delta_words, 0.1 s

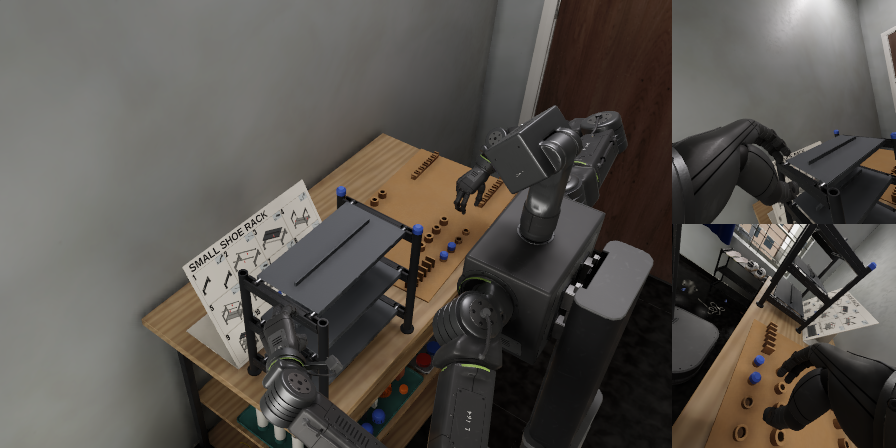R 380 1270 1487, -1 100 -1, -83 -1 -55, 40, tips 13 13 105, 20 66 105, 5 65 105, -8 34 56, -18 33 50. L -65 970 803, 26 67 70, 50 53 -69, 31, tips 8 -18 104, 18 -61 105, 4 -62 105, -8 -34 56, -18 -33 50. Base. Camera 1407, 0 67 74, 100 0 0

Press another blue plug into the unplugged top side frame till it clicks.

R right 16 down 41 away 28 cw 8 tipright 1 close 1t500500500i500499500m500500500r500500500l500500499 L right 0 tipaway 0 close 1t500500500i500499500m500500500r500500499l500500500 B500500500
